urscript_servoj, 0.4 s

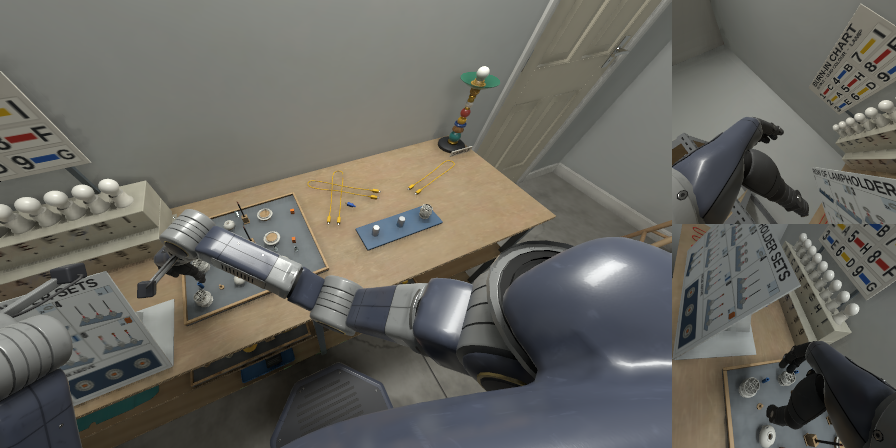R joints -37 46 -13 64 10 -72 0, 485 217 164, -1 0 -100, 65 76 -1, 58, tips 15 10 124, 24 83 125, 6 83 125, -10 40 66, -22 39 60. L joints 82 28 -73 134 -40 -82 34, 398 459 392, 34 71 -62, -45 -46 -76, 96, tips 15 12 123, 21 -106 124, 4 -106 125, -13 -107 122, -28 -104 102. Torso joints 610. Base. Head -22 52. Camera 102 -26 714, 57 -23 -79, -38 -93 0
servoj([-0.6452, 0.7963, -0.2243, 1.1219, 0.1737, -1.2586, -0.0036]) # right
rq_move(102) # right
set_thumb([0.015, 0.010, 0.124]) # right
set_index([0.024, 0.083, 0.125]) # right
set_middle([0.006, 0.083, 0.125]) # right
set_ring([-0.010, 0.040, 0.066]) # right
set_little([-0.022, 0.039, 0.060]) # right
servoj([1.4344, 0.4806, -1.2757, 2.3450, -0.6907, -1.4315, 0.5872]) # left
rq_move(0) # left
set_thumb([0.015, 0.012, 0.123]) # left
set_index([0.021, -0.106, 0.124]) # left
set_middle([0.004, -0.106, 0.125]) # left
set_ring([-0.013, -0.107, 0.122]) # left
set_little([-0.028, -0.104, 0.102]) # left
set_torso([0.610])
set_base([0.000, 0.000, 0.0000])
set_head([-0.3860, 0.9107])

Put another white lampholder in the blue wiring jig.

servoj([-0.6881, 0.7602, -0.2375, 0.9276, 0.1761, -1.0229, -0.0120]) # right
set_middle([0.006, 0.082, 0.125]) # right
set_head([-0.3850, 0.9107])
